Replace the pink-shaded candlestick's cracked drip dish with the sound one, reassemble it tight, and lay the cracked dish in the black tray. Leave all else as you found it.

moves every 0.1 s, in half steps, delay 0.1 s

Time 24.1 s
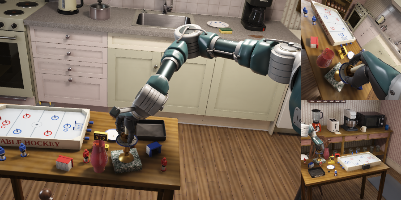C530 R490662465501600501442500581034t514521624i524569625m506573625r490543556l478542551e540592513

R508506498500404500500
R510506497503404501500
R510506497503402501500
R509508500500402500500t504538486
R509508500500404500500
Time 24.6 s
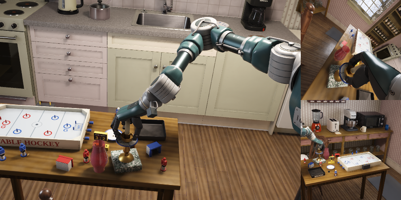C530 R491662465500600502400499508034t513522624i524569625m507573625r490543556l478542551e556589528

R507506501500414500500
R505508502500428500500
R505508502500448500500
R503508501500468500500
R503508501500484500500
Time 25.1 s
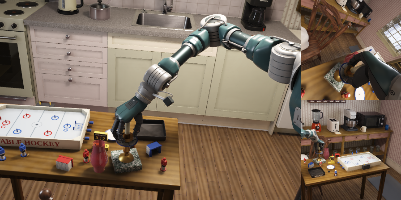C530 R491662465499600502415500447034t514521624i524569625m507573625r490543556l478542551e566587534

hold
Rt505539486
hold
R502506499t503528492i498487497m499485496
R502500499502502499500t500508498i499496499m500496499
R504496500502506499500t500499500i500501500m500501500
R504496500500518500500t500499500i500501500
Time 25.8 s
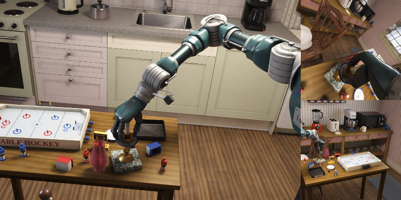C530 R491662465499600502417500444036t515520624i525570625m506573626r490543556l478542551e566587534

R504496498497532499500t500499500i500501500m500501500
R504496498497552499500t500498500i500502500m500502500
R504498498499572498500t500494500i499506500m500505500r500499502l500499501
R502498499500590500500t501490500i499513500m500511499r500499504l500498503
R501498497498604501500t501492500i498513500m500511499l501498506
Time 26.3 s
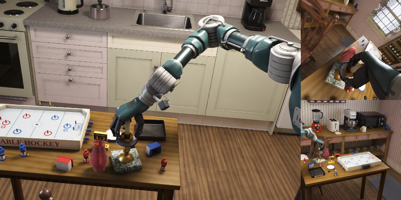C530 R492661465500600501401501486047t514516624i525576625m507579626r490542557l478541552e564588533

R501500497498614501500t501496500i499507500m500505499r500499506l500499504e425512448
R499500498500618500500i500501500m500499500l500500502
R499498498500618500500i500498500m500496500r500500503l500500502
R502500499499618498500r500500502
R503500501501618497500i500499500m500499500r500500502
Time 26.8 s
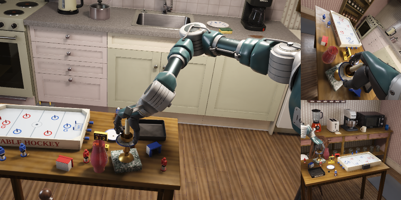C530 R491661465500600500437500578060t515510624i523584625m507584625r490541563l478540557e546592519

R504500498501618497500l501500501e448512432
R504500498502618499500r500500502l501500501e452484435
R502498499500618500500e457454441
R502498499500618500500l500499501e465442448
R502496499500618500500e476466461
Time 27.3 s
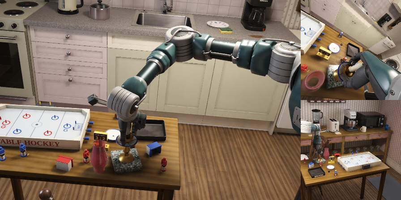C530 R492661465500600500538500593059t515510624i524584625m507584625r490541566l479540559e532590502

R500496500500618500500
R503498501498618501500
R503500501498618501500
R503500501501616502500e516510528
R503500501501616502500
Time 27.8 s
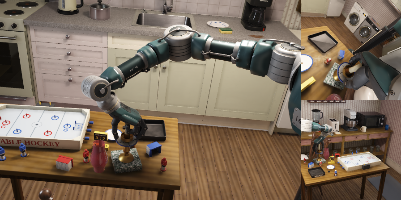C530 R491661465500600501600500501059t515510624i524584625m507584625r490541566l478539559e531589500

R504500500499616503500
R504500500498618501500
R502498499498618501500
R502500499499616503500
R503500501500616504500
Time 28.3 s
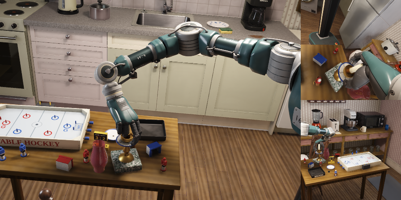C530 R491661465501600501558500418059t515510624i524584625m507584625r490541566l478539559e541590514

R504498498499614503500
R504498498499612503500
R504498498499600503500
R504496496498584505500
R504498496499566503500
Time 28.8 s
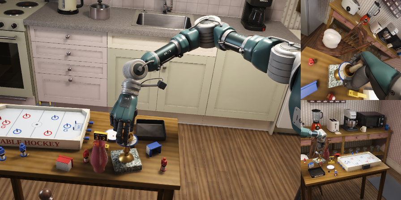C530 R491661466502600501465502407059t515510624i524584625m507584625r490541566l478539559e560588530

R503498496499546503500
R503498496499528503500
hold
R504498498
hold
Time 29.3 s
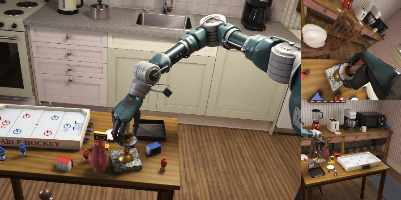C530 R491661465500600501438501421059t515510624i524584625m507584625r490541566l478539559e565587534

Rt500501500
Rt500505500i500495500m500495500
R504500498
R504502498t500505500i500495500m500495500
Rt500504500i500495500m500495500
Rt500504500i500495500m500495500
Rt500504500i500495500m500495500
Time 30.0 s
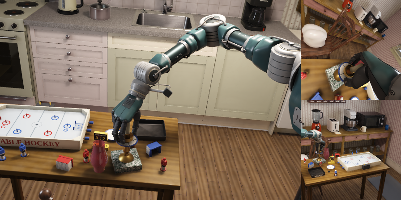C530 R491662466500600501438501421048t515515624i523578625m506578625r490541566l478539559e565587534

Rt500504500i500495500m500495500
Rt499504500i500495500m500501500
R502500499500494500500t499504500i500499500m500501500
R503502501500482500500t500508499i500496499m500495499r500500499
R503504501502464499500t502522495i499489498m499487497r500500497l501501498
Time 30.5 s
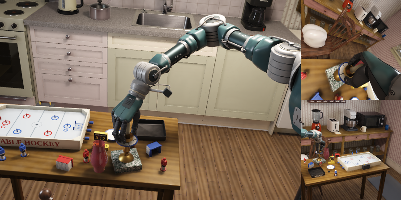C530 R491662465500600500440500420040t515519624i524573626m506575625r490541566l478539559e565587533

R502504499502446499500i499488497
R502506499502428499500t501524493i498487497m500487496r500500497l501501497
R502506499502414499500t501527491i498485496m500486495r500500497
R504506498501406497500t502533489i498483496m500484494l500500498
R504504498501402497500t502536487i498481495m499482494r500500497l500500498
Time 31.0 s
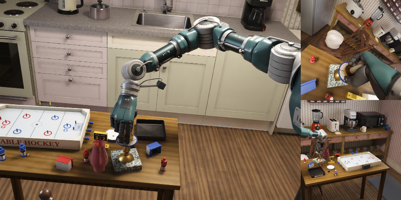C530 R491662465500600501488501401036t517521624i523572625m506573625r490541563l479540556e557589529

R504504498499402498500l500500498
R504504498500402500500r500500497l500501498
R504504498502402499500m500483494l500501498
R504504498502400499500r500501497l500501498
R504504498502400499500
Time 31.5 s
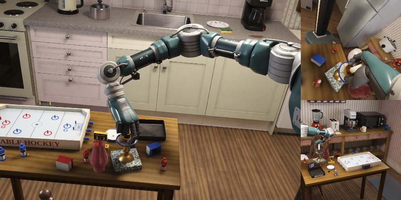C530 R491662465500600500569500427036t517521624i523571625m505572625r490541559l478541553e541592514

R504502500502402499500
R504502500502402499500r499501499l500501499
R504504498502402499500
R504502498503402501500
R504502498503400501500
